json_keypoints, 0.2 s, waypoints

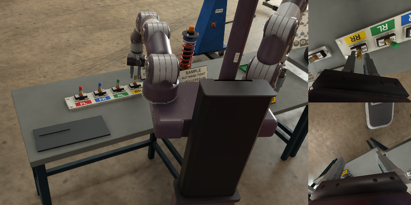R 270 -366 229, 0 0 -100, 0 100 0, 94. L 579 226 92, -1 0 -100, 17 99 0, 27. Base. Camera -859 378 1013, 78 -15 -60, -12 -99 9
{"right": {"points": [269.9, -366.1, 348.6, 269.6, -423.1, 228.6, 269.6, -309.1, 228.6]}, "left": {"points": [579.4, 226.6, 212.1, 582.6, 249.7, 92.1, 574.7, 203.1, 92.2]}, "base": [0.0, 0.0, 0.000]}

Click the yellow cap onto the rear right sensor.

{"right": {"points": [270.2, -366.2, 348.4, 270.1, -423.2, 228.4, 270.1, -309.2, 228.4]}, "left": {"points": [567.5, 225.7, 236.1, 570.8, 249.5, 116.2, 562.9, 203.0, 116.1]}, "base": [-0.1, -0.7, 0.000]}
